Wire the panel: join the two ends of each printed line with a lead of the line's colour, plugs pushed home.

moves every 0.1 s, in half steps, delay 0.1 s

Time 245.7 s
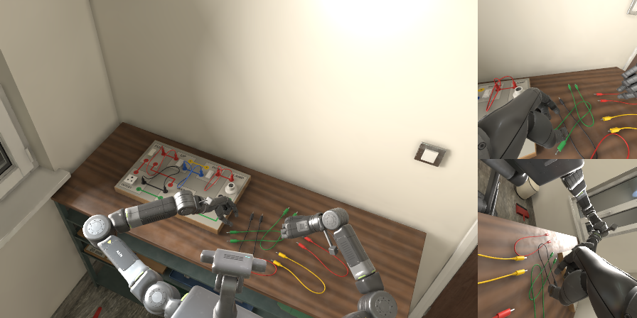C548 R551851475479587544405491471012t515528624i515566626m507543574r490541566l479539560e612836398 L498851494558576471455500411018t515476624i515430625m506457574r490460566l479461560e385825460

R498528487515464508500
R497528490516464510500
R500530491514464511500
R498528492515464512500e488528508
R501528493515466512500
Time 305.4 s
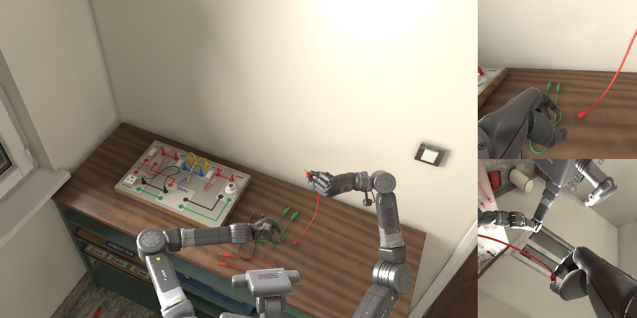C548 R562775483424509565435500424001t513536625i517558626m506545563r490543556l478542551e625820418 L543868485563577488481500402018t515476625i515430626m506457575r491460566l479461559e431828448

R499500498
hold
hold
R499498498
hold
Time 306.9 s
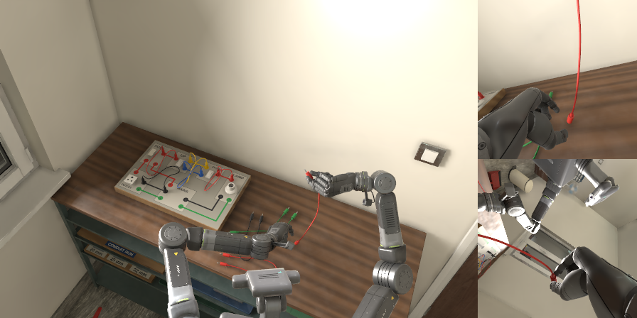C548 R563776484425509565435500424001t513536625i517558626m506545563r490543556l478542551e625820418 L557873484547587513479525405022t515479625i515427626m506457575r491460566l479461559e451828455

Re502494499
hold
hold
hold
Rt501513495i502486494
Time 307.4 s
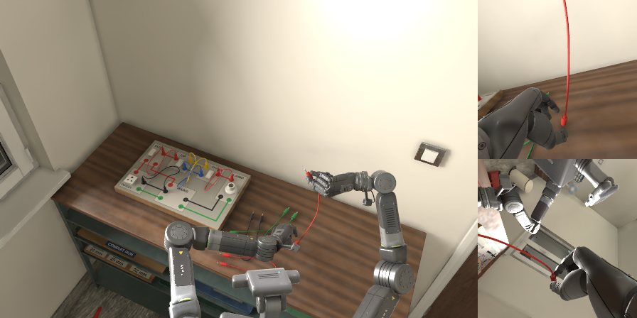C548 R563776484424509565435500424001t513536625i517558626m506545563r490543556l478542551e626820418 L559874484547587513480526406022t515479625i515427626m506457575r491460566l479461559e452828455

L500498500t500496500i499503500
L508500498501502502500t501495499i500504499m500500499
L516502496499506503500t501487498i501512498m500500497r500499498l500499498
Rt503515496i501488496 L514502497t500496500i500505500m500499500r499500500l500500501
Lt500498501m500500501l500500501
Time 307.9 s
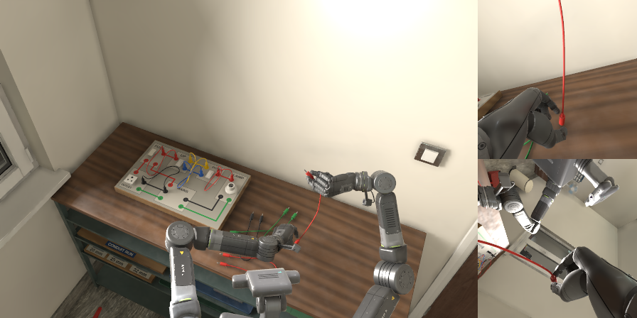C548 R563776484424509565435500424001t511535624i517556625m506545563r490543556l478542551e626820418 L561874484546588512477525406010t516471623i516435624m506457573r491460565l479461558e454828456

Lt499500501i499501501r500500501
L498496496t500497500i500504500
Lt500495500i501505500
Lt500495500i501505500
Lt500496500i501505500
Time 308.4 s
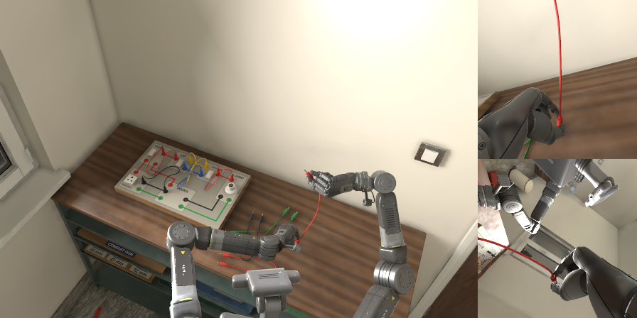C548 R563776484424509565435500424000t512536624i517558626m506545563r490543556l478542551e626820418 L561874484546588512477525406005t515468624i516438626m506457574r490460566l479461560e454828456

Lt500496500i500505500
Lt500498499i500503499
Lt501487495i502512495m500500498r500500498l500500498
Lt502477490i504522490m500500497r500500497l501500497
Rt504513496 Lt503472488i505526488m500500497
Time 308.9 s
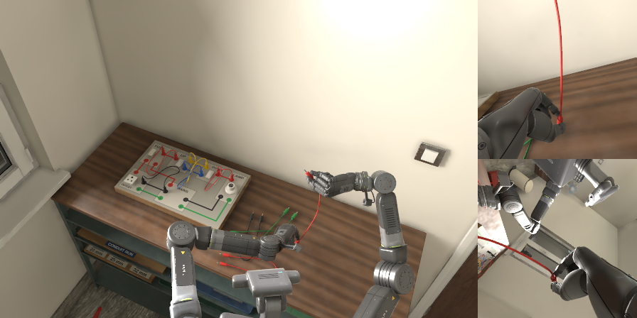C548 R563776484424509565435500424000t512536624i517558626m506545563r490543556l478542551e626820418 L561874484546588512477525406000t515465624i516442625m506457573r490460565l479461559e454828456

Lt503474489m500500497r500500497l501499497
Lm500500497r500500497
Lm500500497l500500498
Lm500500497r500500497l500500498
hold
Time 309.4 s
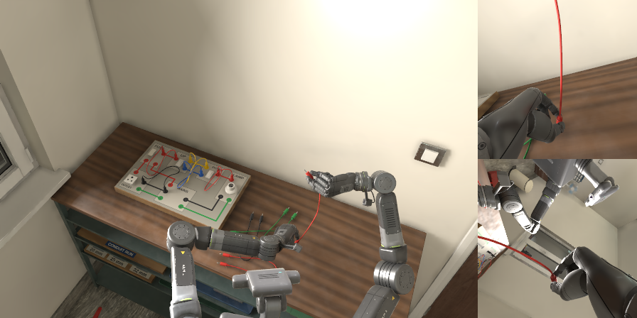C548 R563776484424509565435500424001t512536625i517558626m506545563r490543556l478542551e626820418 L561874484546588512477525406000t515464624i516443625m507456568r491460560l479460554e454828456

Lm500500497r500499497l500499498
hold
L497498499501500502500m500500497r499499498l500499498
hold
hold
Lm500499498r500499499l500499499
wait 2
R506498495495512494500t503512496i501488496 L496490497t503478491i504521490r500499499
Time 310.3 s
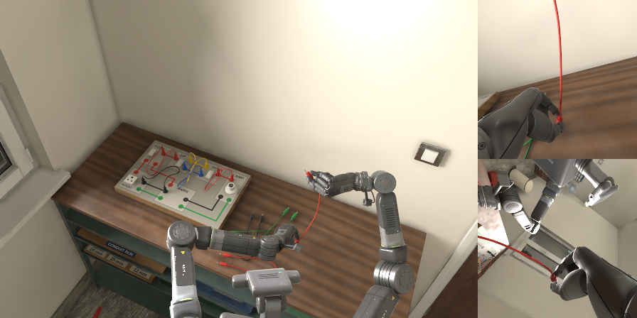C548 R563776484424509565435500424001t512536625i517558626m506545563r490543556l478542551e626820418 L561874484546588512477525406000t515464624i516443625m507455563r490458556l478458551e454827456

R517498494489526487500t503510497i501489497 L493482499t503480492i503519492
R523496493486534485500i501490497 L489476501t503482493i503517493
R523498493484536486500t503509497i502491497 L489474501t503484494i503516494
R521502496482536487500i501491497 L487472502i503515494
R520506499482536487500t502509497i501492497m500500501r500500501 L486470503t502485495i502514495
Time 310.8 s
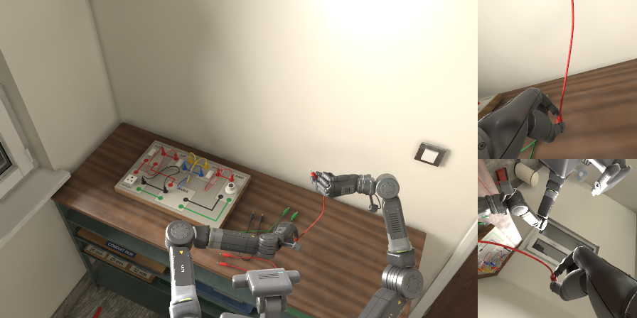C548 R568776483441522578420500440001t513535625i516558626m506545562r490543556l478542551e633816411 L560870484546588512476525406000t515464624i516442625m507455562r490457556l478458551e452825455

R518508500482534487500l501500501 L484466504499496498500t502486495e488476495
R516510501480534488500t501508498 L481464503496494497500i502514495
R513512503479534490500m500500501e512468476 L479460504496490497500
R511516504479536490500 L479456504495490498500t501487496i502513495
R508518507479536493500i501493498m500500501r500500501 L479454504496488496500
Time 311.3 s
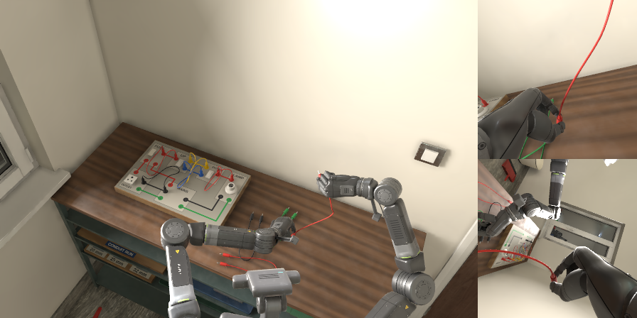C548 R573780485468540586406500465002t513535625i516558626m507545564r490543557l479542552e636809404 L556862485546588512481523405000t515464624i516442625m507455562r490457556l478458551e449819454

R507518505479534493500l500499501 L479456504496488496500
R504518507478534496500 L477456503496488496500
R502518508479534495500 L477456503495490498500
R502520508479536497500 L477456503495490498500
R499520507479536497500 L477456503496488496500e488474490
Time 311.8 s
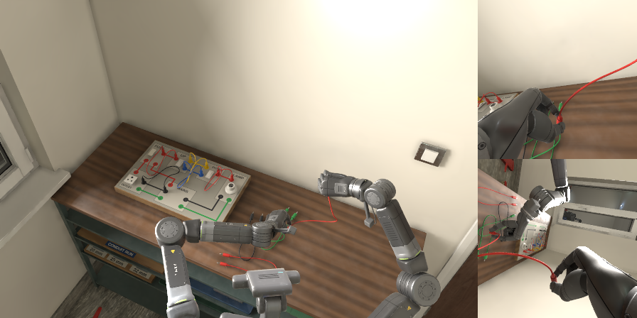C548 R576786487495556583400501493001t513535624i516558626m507545564r490543558l478541553e636803402 L551852487547587513490520402001t515465624i516442625m507455562r490457556l478458551e446815452

R499520507478534500500e486472498 L475456504496488496500
R498520510479534502500e484472499 L475456504496488496500
R499520512479534504500 L475456504496488497500
R498522510478536505500t500507498m500500501 L476456501496488496500
R498522510478536505500 L474458502496488496500
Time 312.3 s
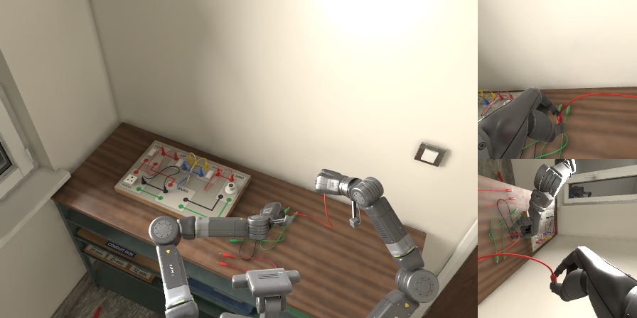C548 R577792489515570569402501521001t513535624i516558626m507545564r490543558l478541553e632797402 L545842488549586515501516401001t515465624i516442625m507455562r490457556l478458551e443810450

R496522511479536506500 L472458503496488496500
R496522511479534508500 L472458503498488496500
R497522513480534510500 L471458501498488496500
R497520513482534509500 L471460501497488495500
R497522513482534509500 L471460501496488496500
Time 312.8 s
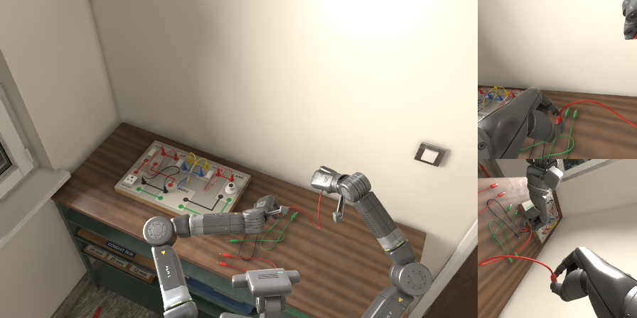C548 R577798492528583549412501548001t512535624i516558626m507545565r490543558l478541553e626794406 L539833489550585517511513402001t515465624i516442625m507455562r490457556l478458551e439806447

R496522511481534512500e475486513 L469462500496488496500
R496522511482534513500 L469464500496490496500
R498522510485536514500 L469466500497490495500
R496524511485536514500 L470470499498490496500
R499524512486534516500 L470472499498490496500
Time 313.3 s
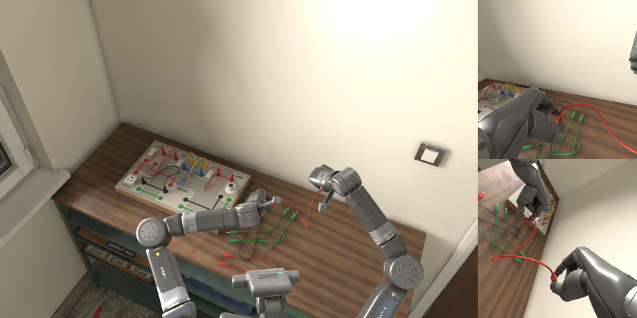C548 R576804494530591528430501571001t512535624i516558626m507545565r490543558l478541553e621792409 L532825490552583519520509403001t515465624i516442625m507455562r490457556l478458551e435804444

R499520512488532515500 L472474498498490496500
R499514507492522511500 L480482496
hold
hold
hold
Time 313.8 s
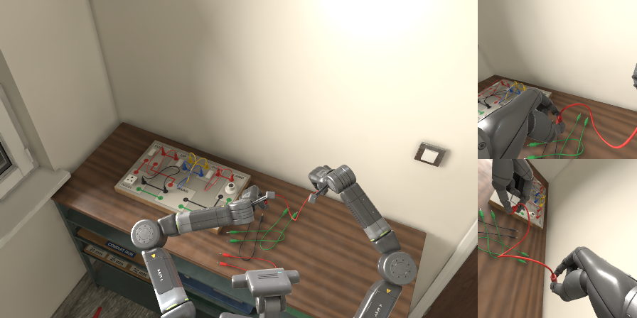C548 R576808496525595516444501583001t512535624i516558626m507545565r490543558l478541553e619792411 L527821490553582521526508404001t515465624i516442625m507455562r490457556l478458551e433803443

hold
hold
R500496496 L502498499
hold
R500496496
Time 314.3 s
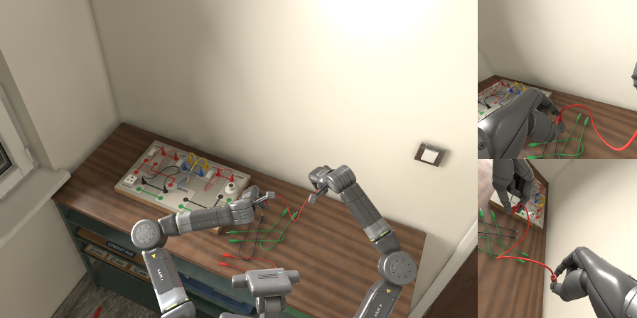C548 R576808496525595516444501583001t512535624i516558626m507545565r490543558l478541553e619792410 L528821490553582521526508404001t515465624i516442625m507455562r490457556l478458551e433803443

L501498497
Le501494497
hold
hold
hold
hold
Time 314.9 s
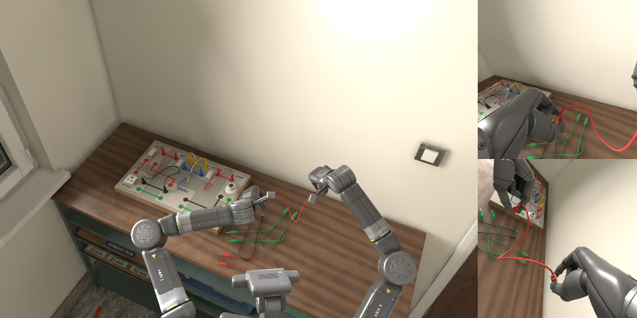C548 R576808495525595516444501583001t512535624i516558626m507545565r490543558l478541553e619792410 L528821490553582521526508404001t515465624i516442625m507455562r490457556l478458551e433802443

B502504500
B504511501
R497498499498500501500 B506520501
B508528502
B511534503
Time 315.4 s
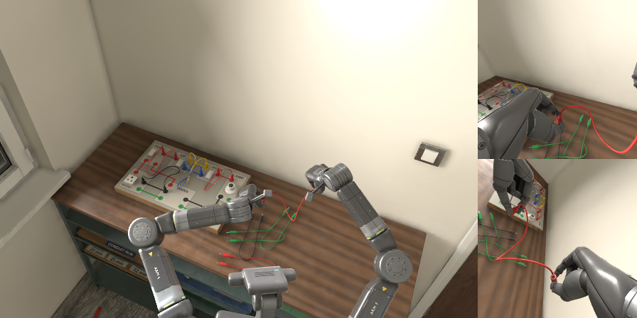C548 R570808499525596515443501582001t512535624i516558626m507545565r490543558l478541553e612792415 L522821493552583521526508404001t515465624i516442625m507455562r490457556l478458551e426802446

B513540503
B515546503
L501498497 B516552503
B518557504
B519562505
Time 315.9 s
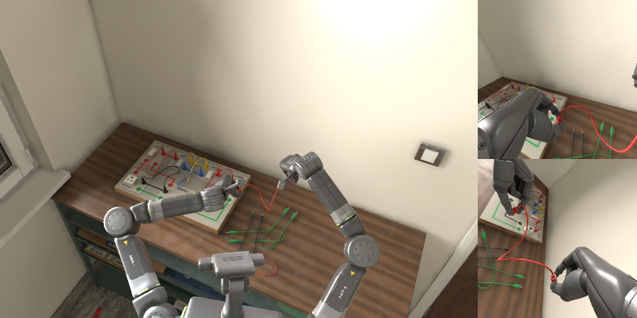C548 R546808512524596516442501582001t512535624i516558626m507545565r490543558l478541553e589792428 L498821505552583522527508404001t515465624i516442625m507455562r490457556l478458551e403802457

B521565505
B521568505
B522571505
B522572505
B523573505
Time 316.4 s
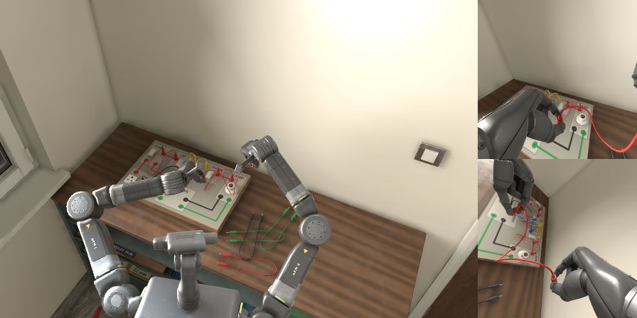C548 R510808530524596516441502581001t512535624i516558626m507545565r490543558l478541553e556792446 L462821523552582522529508405001t515465624i516442625m507455562r490457556l478458551e369802472

B523574505
B523573505
B523572505
B522569505
B521566505
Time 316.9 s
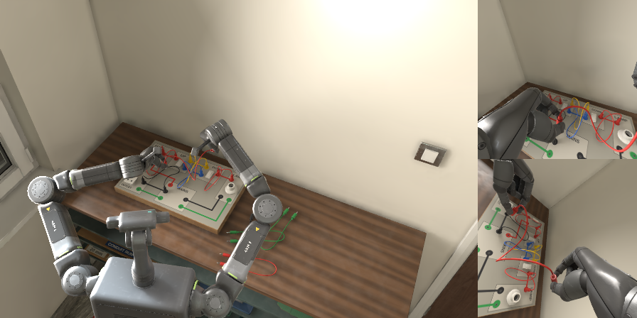C548 R472808548524596517439502580001t512535624i516558626m507545565r490543558l478541553e520792465 L425821540552582523531508405001t515465624i516442625m507455562r490457556l478458551e332802488

B520562505
Lt503486496i502512496 B518559504
B516553504
B515548503
B514542503
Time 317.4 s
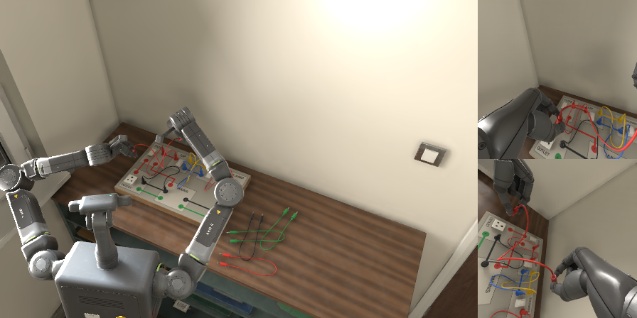C548 R442808562524596517438502579001t512535624i516558626m507545565r490543558l478541553e491792480 L395821553551582524532508406001t516464624i516442625m507455562r490457556l478458551e304802500

B511535502
B509528502
B507521502
Lt501487495i502513495 B505514501
B502507500
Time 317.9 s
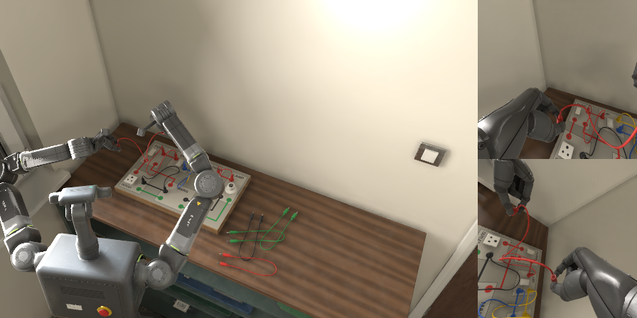C548 R429808568524596517438502578001t512535624i516558626m507545565r490543558l478541553e478792486 L381821559551582524533508406001t516464624i516442625m507455562r490457556l478458551e290802505

hold
hold
hold
hold
hold
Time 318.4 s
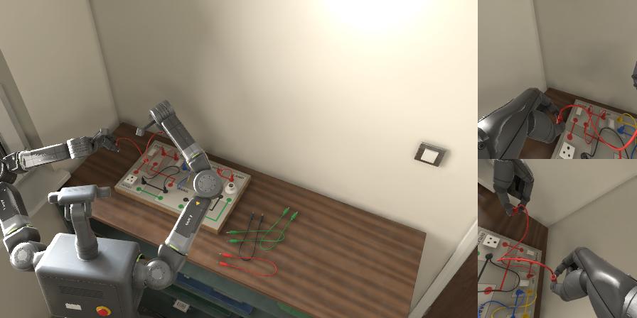C548 R429808568524596517438501578001t512535624i516558626m507545565r490543558l478541553e478792487 L381821559551582524532508406001t516464624i516442625m507455562r490457556l478458551e290802505

L499498498
hold
hold
R499498498501502502500
R487502506495512507500 L496500493500498500500
R473508518491524513500 L490504489499496498500
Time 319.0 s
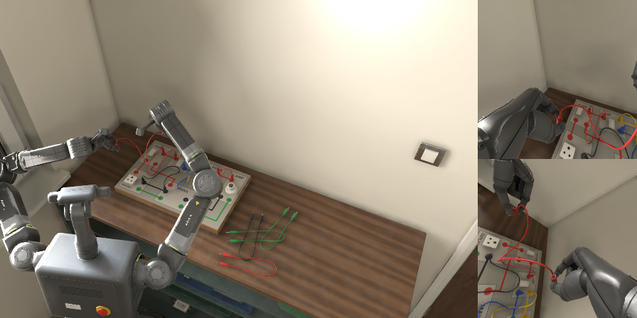C548 R429808568523596517438501579001t512535624i516558626m507545565r490543558l478541553e477792487 L381821559551582524533508406001t516464624i516442625m507455562r490457556l478458551e290802505

R463514525488532520500 L487510487
R462516526490536521500 L485512488498496496500
R465518524490536521500t500507498i501491497r500499500 L487514487499494498500
R467520523493536521500 L488512486499494498500
R471522522494534523500 L488516486499494498500
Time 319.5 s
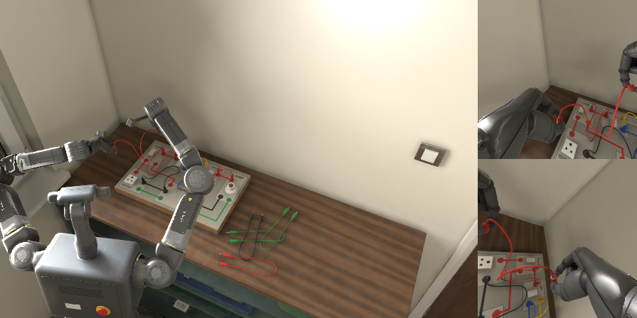C548 R420812574511599503461501592001t512535624i516558626m507545565r490542558l478541553e467793493 L378824557552582526536506407001t516464624i516442625m507455562r490457556l478458551e287804504

R471524522494534523500 L489518487498494496500t500487495
R472526521496534522500e480506510 L492520488499494498500
R471530519496534524500e486510512 L493518490499494498500
R475530517499534525500e494512510 L494518492499494498500
R476534514499534525500 L496518491
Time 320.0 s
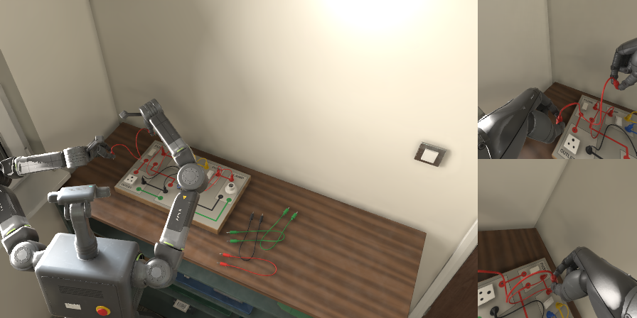C548 R412819579491600499488500599001t511535624i516557626m507545565r490542558l478541553e464796495 L376829555552581528541505409001t515464624i516442625m507455562r490457556l478458551e285806504

R478536513501534524500 L496520493499496498500
R479536513503534523500 L496518493499494498500
R481540512504534525500 L496518493498494496500
R482540509505534524500 L499516494499496498500
R486544507505534524500 L497516495501496497500
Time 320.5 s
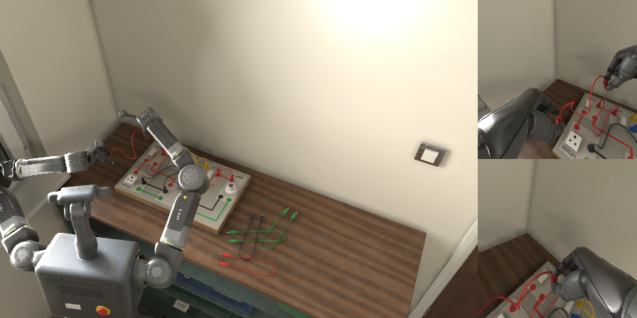C548 R406828584472596505516499599001t511535624i516557626m507545565r490542558l478541553e466800497 L375833553552580529545503411001t515464624i516442625m507455562r490457556l478458551e284808504

R485544505507534523500 L500516496501496497500e498504501
R487546504509534522500 L500516496499496498500e500500500
R488544504509534522500 L500516496499496498500
R492548502511534521500e504514504 L498516496499496498500
R492546502512534523500e500508504 L499514498499496498500
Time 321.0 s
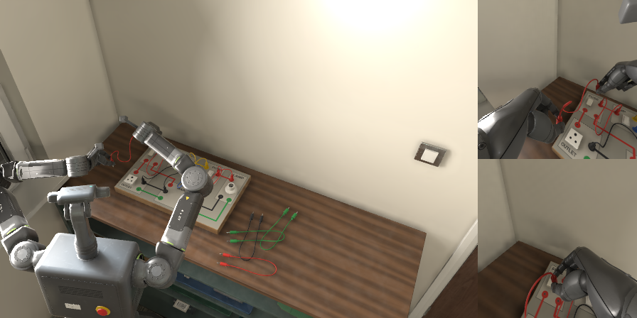C548 R402839586459589521543499590001t511535624i516557626m507545565r490542558l478541553e468803497 L374838553553579530548502412001t515464624i516442625m507455562r490457556l478458551e283809504

R493548499513536521500t503508498i502492498e496510506 L501512497500496500500
R495550498514536520500 L500512496
R495552498515534517500 L500514496500498500500
R495556498514528515500 L501512497
R495562498507518510500 L501512497
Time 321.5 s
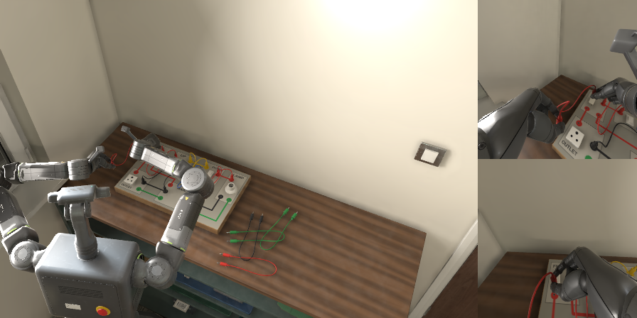C548 R400851587455578543567498575001t512535624i517557626m507545565r490542558l478541553e467808500 L374842553552579531550501413001t515464624i516442625m507455562r490457556l478458551e284811505

R499560498503508505500e493530513 L502508499
R501540497 L501506497
Rt504508498i500492497
hold
hold
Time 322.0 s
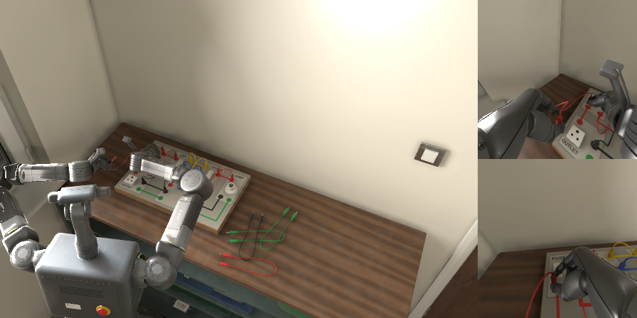C548 R400861587455576547571498571001t513535625i516557626m507545565r490542558l478541553e466812501 L374844553552579531550501413001t515464624i516442625m507455562r490457556l478458551e284812505

hold
hold
hold
R503504501499500498500t502511497i502491497
R504510500496500497500t502515495i502487495m500500499r500501499
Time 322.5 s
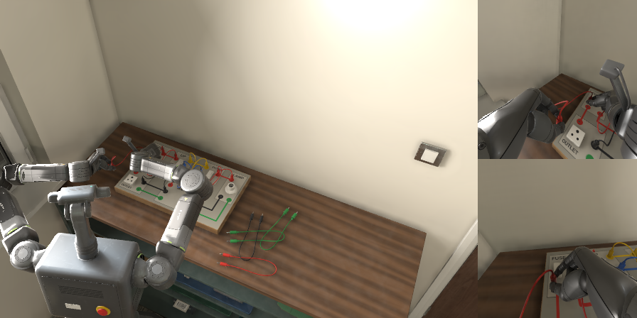C548 R400861587455576547571498571002t514534625i516557626m507545565r490542558l478541553e466812501 L374844553552579531550501413001t515464624i516442625m507455562r490457556l478458551e284812505

R504516500i502486495l500501499
R504512498m500500498r500501498
R502510499l500501499
R501508497
R501508497
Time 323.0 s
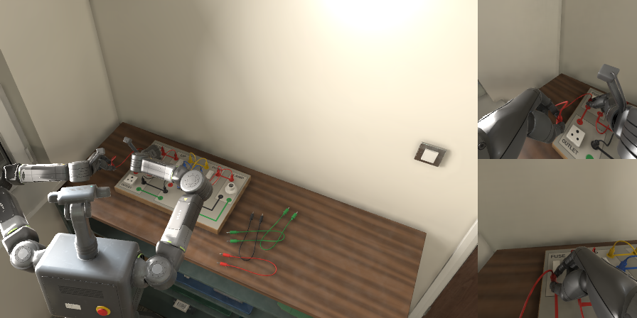C548 R400864588456577546571499571001t514535624i516557626m507545563r490543556l478542551e466813502 L374844553552579531550501413001t515464624i516442625m507455562r490457556l478458551e284812505

R501508497
hold
hold
hold
R501512497499516498500
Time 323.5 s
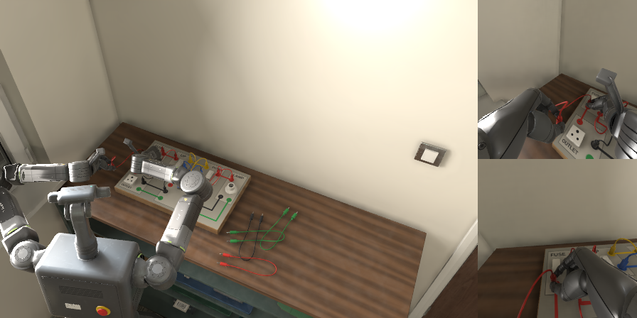C548 R400866588456577546571499571001t514535624i516557626m507545563r490543556l478542551e466814502 L374844553552579531550501413001t515464624i516442625m507455562r490457556l478458551e284812505

R500524496499526498500
R497528495500510500500t503516495i503485494e481508507 L502498499
R501524497500482500500t502519494i503482493e516508496
R506520499500462500500t502522492i504479491
R505522502497458499500t502524491i504477490
